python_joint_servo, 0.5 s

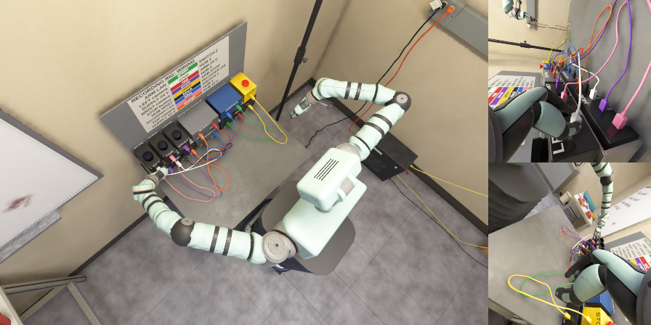R joints 88 117 -87 127 148 -57 -53, 360 -336 238, 20 -5 -98, 23 97 0, 13, tips 13 21 104, 13 57 105, 6 37 62. L joints 97 56 -126 55 2 56 20, 657 285 142, 57 -11 -82, 11 99 -6, 4, tips 13 -28 104, 14 -52 105, 6 -38 52. Torso joints 263. Base. Camera 161 348 1304, 19 -29 -94, -74 -67 6
right.servo_j([1.538, 2.047, -1.521, 2.208, 2.577, -0.987, -0.933])
right.gripper.move(0.013)
right.move_thumb(0.013, 0.021, 0.104)
right.move_index(0.013, 0.057, 0.105)
right.move_middle(0.006, 0.037, 0.062)
left.servo_j([1.690, 0.972, -2.201, 0.959, 0.027, 0.972, 0.347])
left.gripper.move(0.004)
left.move_thumb(0.013, -0.028, 0.104)
left.move_index(0.014, -0.052, 0.105)
left.move_middle(0.006, -0.038, 0.052)
torso.move(0.263)
base.move(0.000, 0.000, 0.000)

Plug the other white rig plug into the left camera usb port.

right.servo_j([1.538, 2.043, -1.520, 2.206, 2.576, -0.987, -0.931])
right.gripper.move(0.012)
right.move_thumb(0.013, 0.022, 0.104)
left.servo_j([1.677, 0.954, -2.200, 0.907, 0.018, 1.008, 0.341])
left.gripper.move(0.000)
left.move_thumb(0.016, -0.059, 0.088)
left.move_index(0.020, -0.019, 0.086)
left.move_middle(0.005, -0.037, 0.053)
